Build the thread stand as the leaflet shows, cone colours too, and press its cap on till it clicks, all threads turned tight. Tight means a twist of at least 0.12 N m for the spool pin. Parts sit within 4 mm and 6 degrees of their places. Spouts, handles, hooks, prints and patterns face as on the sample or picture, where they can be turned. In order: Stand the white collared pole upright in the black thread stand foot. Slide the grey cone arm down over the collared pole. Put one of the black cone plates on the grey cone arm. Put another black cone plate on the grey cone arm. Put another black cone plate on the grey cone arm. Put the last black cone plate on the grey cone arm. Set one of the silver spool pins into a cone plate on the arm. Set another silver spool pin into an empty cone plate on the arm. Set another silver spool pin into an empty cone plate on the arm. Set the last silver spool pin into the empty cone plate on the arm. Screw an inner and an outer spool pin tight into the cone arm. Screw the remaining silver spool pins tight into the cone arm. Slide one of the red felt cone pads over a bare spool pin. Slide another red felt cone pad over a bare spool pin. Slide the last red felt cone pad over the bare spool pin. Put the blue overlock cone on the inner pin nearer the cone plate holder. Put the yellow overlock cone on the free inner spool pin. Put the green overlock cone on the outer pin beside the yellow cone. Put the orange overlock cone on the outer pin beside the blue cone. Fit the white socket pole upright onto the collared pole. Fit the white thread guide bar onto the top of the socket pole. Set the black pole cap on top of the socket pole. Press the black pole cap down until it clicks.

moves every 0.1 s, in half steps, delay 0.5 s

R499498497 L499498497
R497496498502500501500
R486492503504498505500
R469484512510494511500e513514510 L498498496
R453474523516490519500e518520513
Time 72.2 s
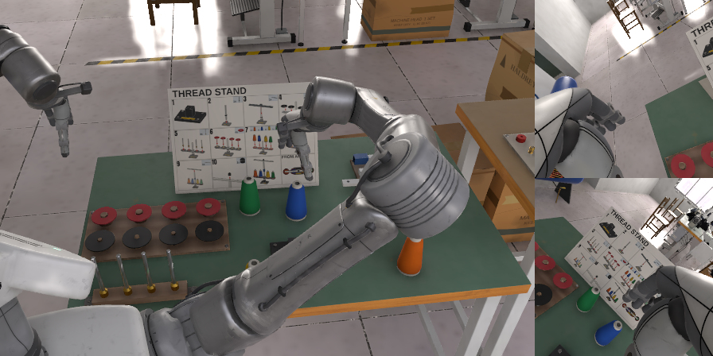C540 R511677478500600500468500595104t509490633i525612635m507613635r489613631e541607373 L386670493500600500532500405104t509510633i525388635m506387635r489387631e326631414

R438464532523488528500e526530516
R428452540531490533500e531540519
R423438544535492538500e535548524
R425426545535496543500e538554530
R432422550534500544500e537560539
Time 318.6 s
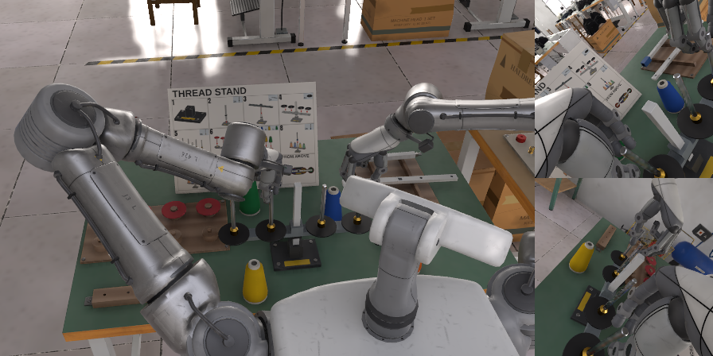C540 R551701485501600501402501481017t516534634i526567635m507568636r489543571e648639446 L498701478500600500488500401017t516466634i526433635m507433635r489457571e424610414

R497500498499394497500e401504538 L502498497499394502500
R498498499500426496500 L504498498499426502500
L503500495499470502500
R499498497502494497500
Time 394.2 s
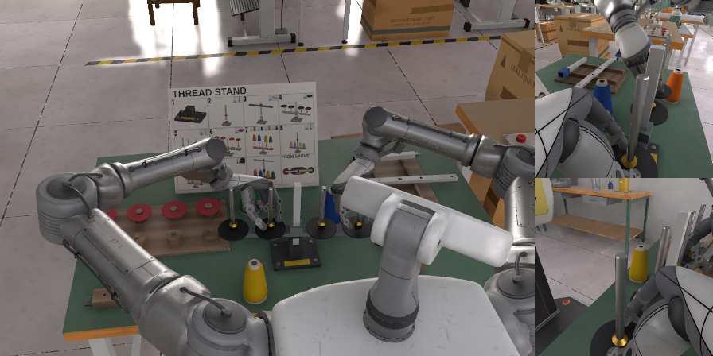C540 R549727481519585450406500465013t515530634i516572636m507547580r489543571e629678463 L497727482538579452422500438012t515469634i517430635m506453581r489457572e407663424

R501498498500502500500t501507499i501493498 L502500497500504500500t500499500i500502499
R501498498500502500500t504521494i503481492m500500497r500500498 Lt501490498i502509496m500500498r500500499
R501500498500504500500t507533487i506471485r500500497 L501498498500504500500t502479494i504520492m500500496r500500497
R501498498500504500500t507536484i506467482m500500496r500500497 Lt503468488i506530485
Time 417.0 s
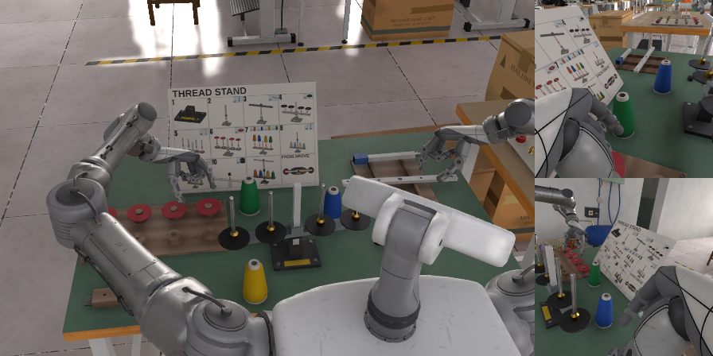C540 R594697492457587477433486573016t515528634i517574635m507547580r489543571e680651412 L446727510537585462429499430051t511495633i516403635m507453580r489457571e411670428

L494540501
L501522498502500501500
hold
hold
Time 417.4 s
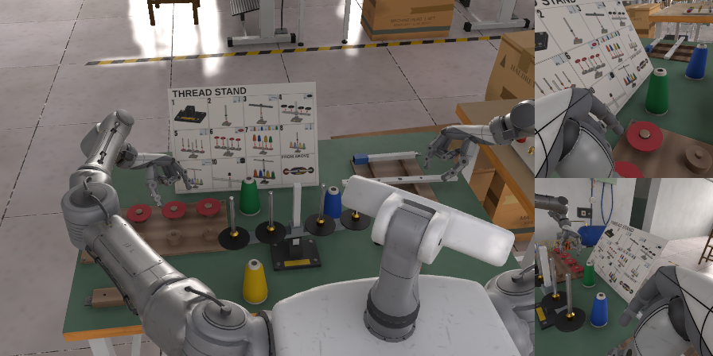C540 R595696492456587478434486574016t515528634i517574635m507547580r489543571e680650411 L433737517539586468437499422051t511495633i516403635m507453580r489457571e416677433

L502498497
hold
hold
L500508496t500499501i500502500
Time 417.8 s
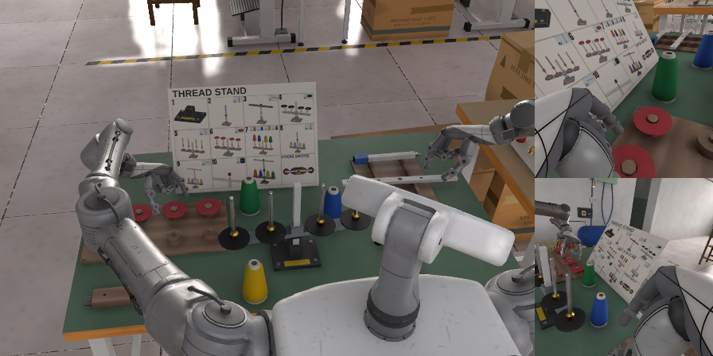C540 R595696492456587478434486574016t515528634i517574635m507547580r489543571e680650411 L432743518539587468438499422051t511495633i516403635m507453580r489457571e419680435

L500518493
L501520494
L500514496t500499500
L501506494
hold
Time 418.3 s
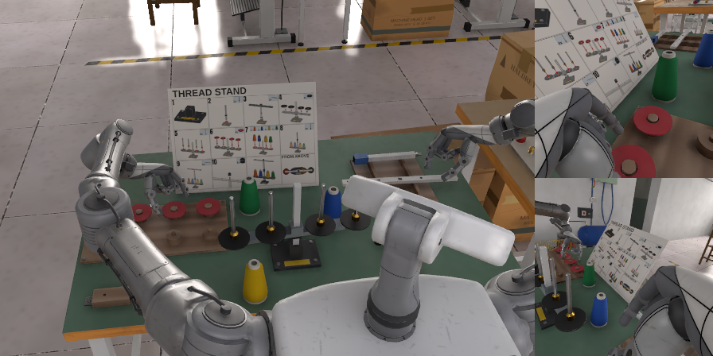C540 R595696492456587478434486574016t515528634i517574635m507547580r489543571e680650411 L432744518538587468438499422051t511495633i516403635m507453580r489457571e419681435

L500498496
hold
hold
hold
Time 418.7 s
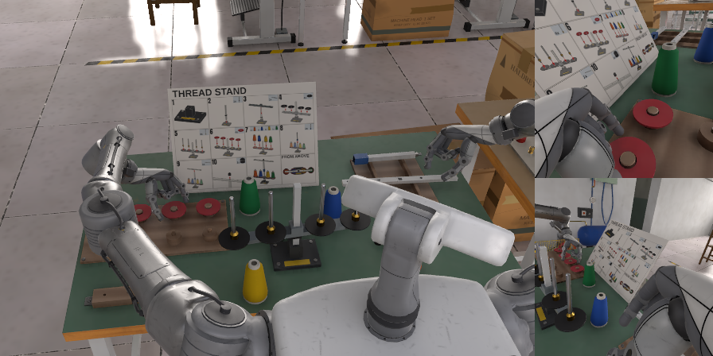C540 R595696492456587478434486574016t515528634i517574635m507547580r489543571e680650411 L432748517538587468438499422049t511494634i516404635m507453580r489457571e420683435

hold
L500496496
L501496494
L501496494
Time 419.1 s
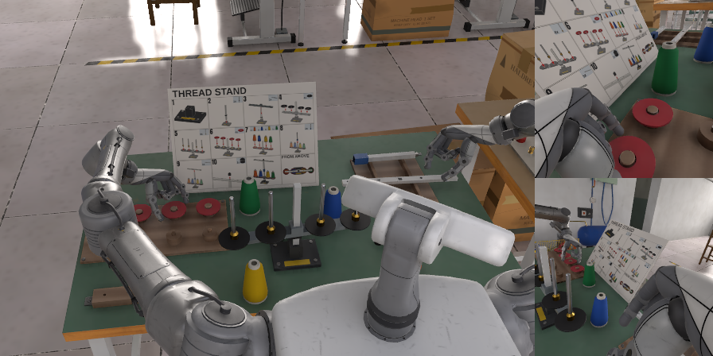C540 R595696492456587478434486574016t515528634i517574635m507547580r489543571e680650411 L432748517538587468438499422049t511494634i516404635m507453580r489457571e420683435

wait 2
Li500502500
L501498498t501496500i500505500
L501498498499498502500i500505500
L502498497i500505500
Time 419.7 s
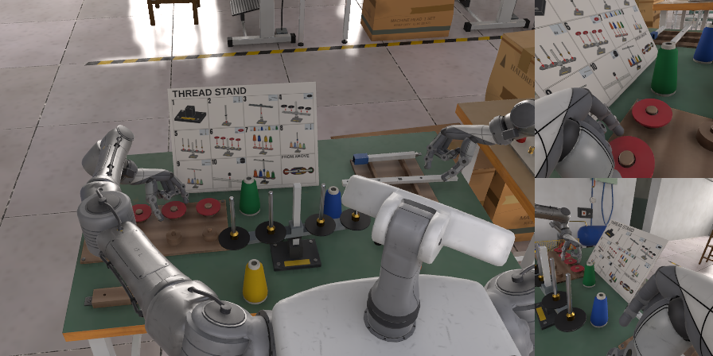C540 R595696492456587478434486574016t515528634i517574635m507547580r489543571e680650411 L432748517538587468438499422049t511494634i516404635m507453580r489457571e419683435

L500498496500500500500t501497500i500504500
L500500496t501497500
hold
L500500496t500498500
L500500496t500501500i500502500
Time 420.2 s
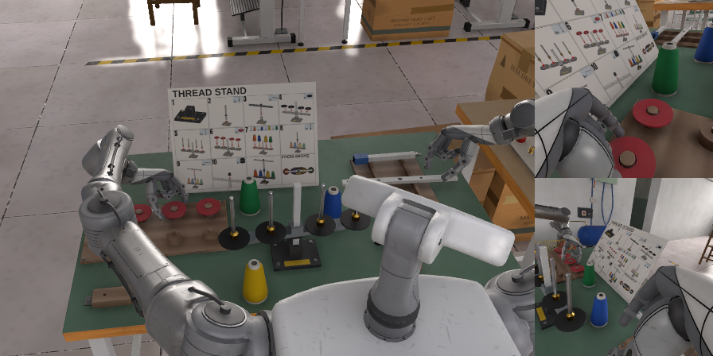C540 R595696492456587478434486574016t515528634i517574635m507547580r489543571e680650411 L432748517538587468438498421043t512490634i516409635m507453580r489457571e419683435

Lt500501500m500500499r500500499
Lt500499500i500501500m500500501r501500500
Lt499500500i500501500
Lm500500499r500500499
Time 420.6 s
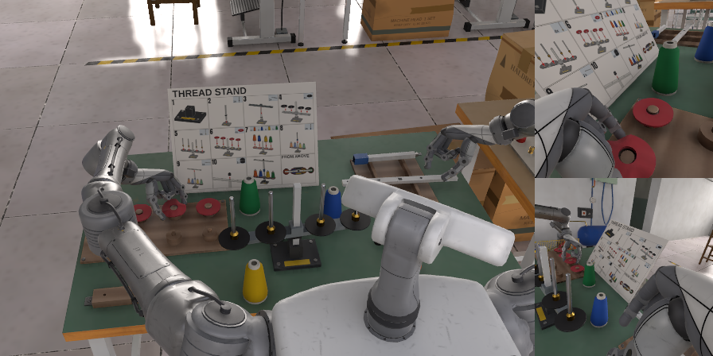C540 R595696492456587478434486574016t515528634i517574635m507547580r489543571e680650411 L432748517538587468438498421039t512488634i516412635m507453580r489457571e420683435

Lt500499500i500499500m499500500r499500500
L501494494t500499500i500501500
L503472495m500500499r500500499
L510448495500502500500e489470495
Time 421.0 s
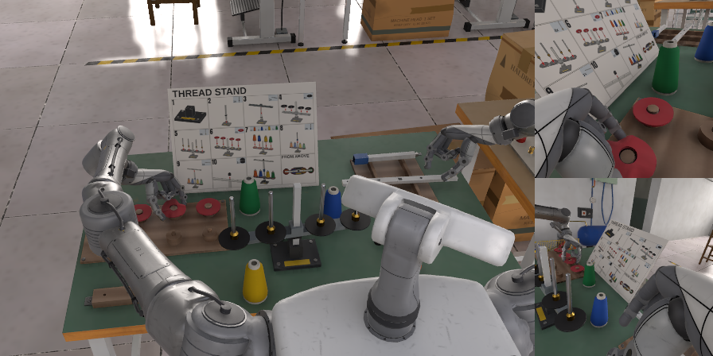C540 R595696492456587478434486574016t515528634i517574635m507547580r489543571e680650411 L432748517538587468438498421038t512488634i516414635m507453580r490457571e420683435

L537430493500506500500i500498500m500500501r500500501e481458488
L567426487498508499500i500499500m500500501r500500501e480456487
L588432484497512498500i500501500e488460493
L598440483498512496500i500501500m500500498r500500499e499464502
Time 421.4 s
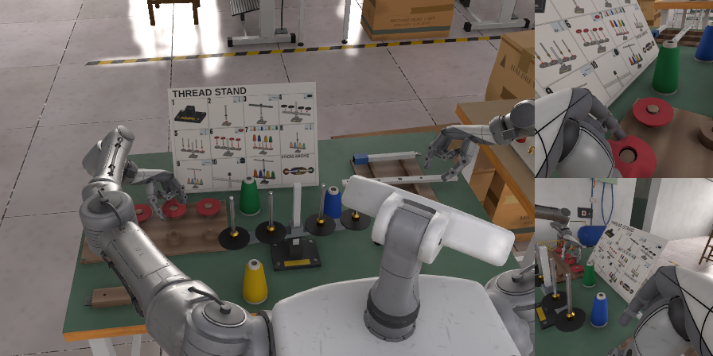C540 R595696492456587478434486574016t515528634i517574635m507547580r489543571e680650411 L432748517538587468438498421038t512487634i516414635m506453580r489457571e418682434

L602446483499512497500r500500498
L604448480498512499500
L604450477498512499500
L604450477501512498500e518472513
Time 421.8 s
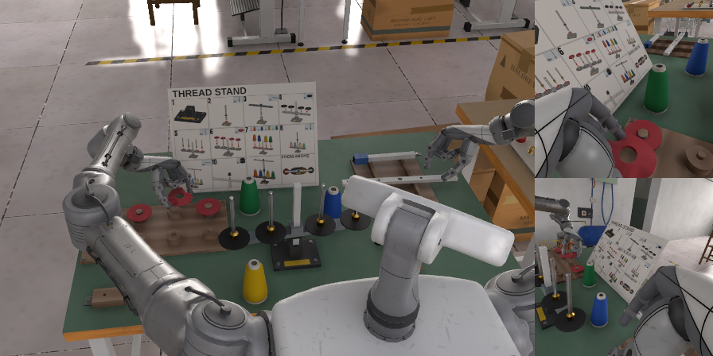C540 R595696492456587478434486574016t515528634i517574635m507547580r489543571e680650411 L442733516537586465434498424038t512487634i516413635m506453580r489457571e413672431

L602450476501510498500e521468515
L601448473501510498500e522468514
L601448470501508498500
R499498497 L599450469501506498500
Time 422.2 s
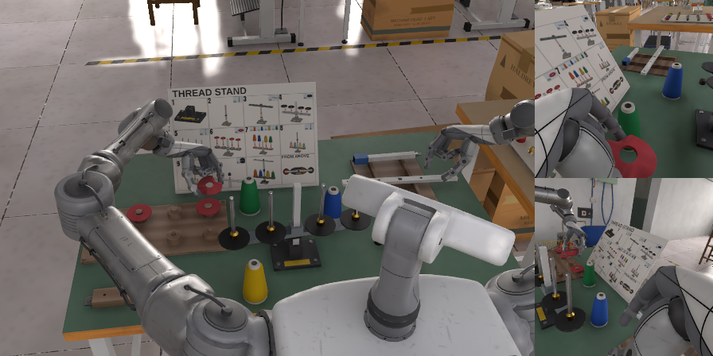C540 R595696492456587478434486574016t515528634i517574635m507547580r489543571e680650411 L464722512534586461428497431037t512487634i516414635m506453578r489457569e414665431

L599450469503506499500
L600452468503508499500e535468519
L601454466e540466522
L601454466501506498500e543468522
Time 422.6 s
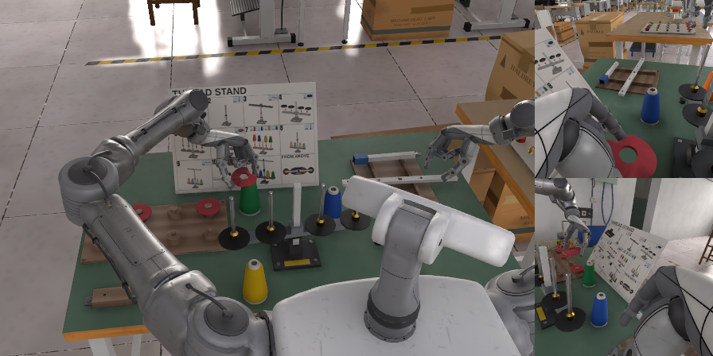C540 R595696492456587478434486574016t515528634i517574635m507547580r489543571e680650411 L487711507531586459422498437037t512487634i516414635m506453578r489457569e417657433

L599458465501506498500e546468521
L596462466503506499500
L596466466503506499500
L596470466500506500500
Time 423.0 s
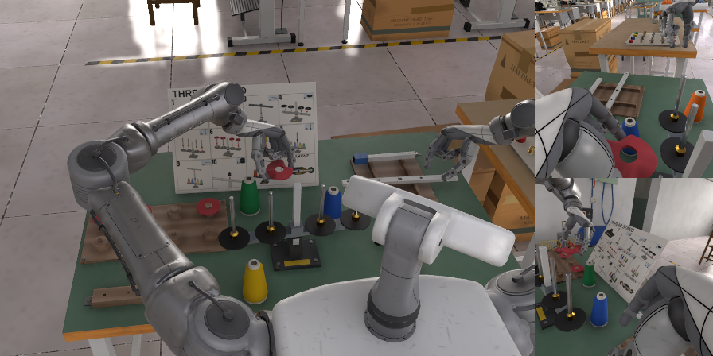C540 R595696492456587478434486574016t515528634i517574635m507547580r489543571e680651411 L509701500529586458419498441037t512487634i516414635m506453578r489457569e424650437

L585482468500504500500e554480519
L571496473501504498500
L545512481
L521524489
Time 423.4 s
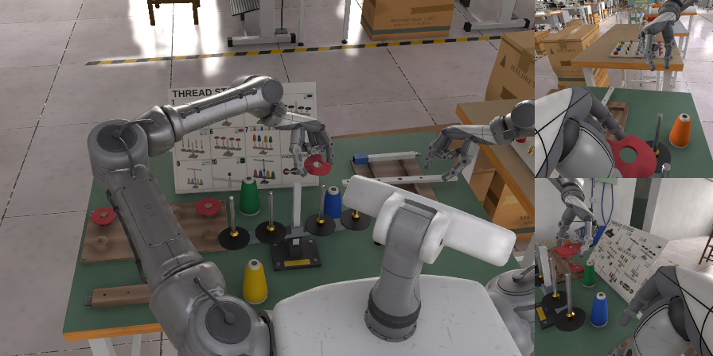C540 R595696492456587478434486574016t515528634i517574635m507547580r489543571e680650411 L530693494526587458417499445037t512487634i516414635m506453578r489457569e434643441

L506518494
L501506498
L499500497
hold
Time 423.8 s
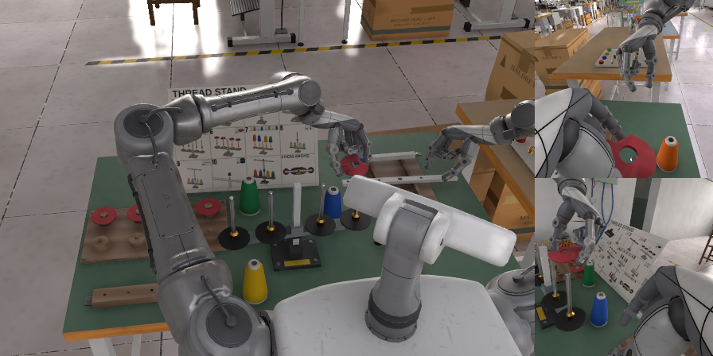C540 R595696492456587478434486574016t515528634i517574635m507547580r489543571e680651411 L548690488525587457415499448037t512487634i516414635m506453578r489457569e443640444

hold
hold
hold
hold
